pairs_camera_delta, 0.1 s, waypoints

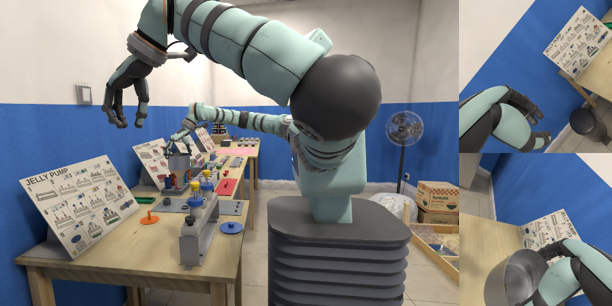R -209 10 999, 1 98 19, -85 11 -51, 81, tips 14 -10 103, 18 90 104, 3 88 105. L -182 -57 442, 1 98 18, 97 3 -24, 20, tips 12 -23 104, 17 -56 106, 3 -55 105. Base. Camera 467, -2 -98 -18

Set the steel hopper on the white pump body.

R: position x=+52 y=-17 z=-84 rotation rx=-0.5 ry=+0.0 rz=-0.5 grip=-9 thumb thumb_x=-1 thumb_y=+11 thumb_z=+1 index index_x=-1 index_y=-14 index_z=+4 middle middle_x=+0 middle_y=-7 middle_z=+1 | L: position x=+0 y=+0 z=+0 rotation rx=-0.1 ry=+0.0 rz=-0.2 grip=+1 thumb thumb_x=+0 thumb_y=-1 thumb_z=+0 middle middle_x=+0 middle_y=-1 middle_z=+0 | base forward=+0 left=+1 turn_left=+0.0
